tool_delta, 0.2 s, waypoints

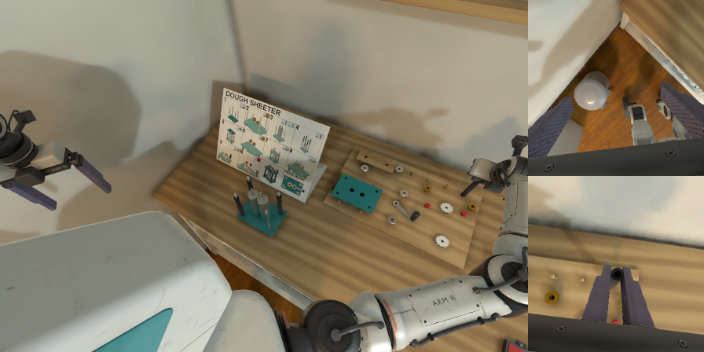R 607 774 447, 29 85 44, 84 -1 -54, 15. L -523 542 322, 0 100 0, 95 0 30, 128. Base. Camera 890, -8 84 54, 100 10 0

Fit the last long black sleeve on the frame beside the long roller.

R508499487500500500485 L500500500 B500500500
